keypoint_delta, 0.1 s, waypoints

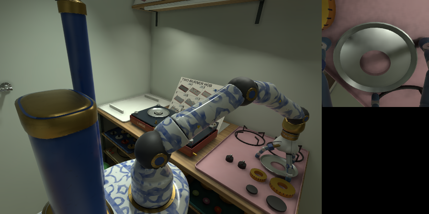R 564 511 590, 1 100 -2, 22 1 98, 142, tips 0 -89 143, 76 44 143, -77 44 143. Base. Camera 527, 2 38 92, 100 -4 0

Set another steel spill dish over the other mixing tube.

R500500500499500500500499500t500508504i496497503m505497503 B500500500
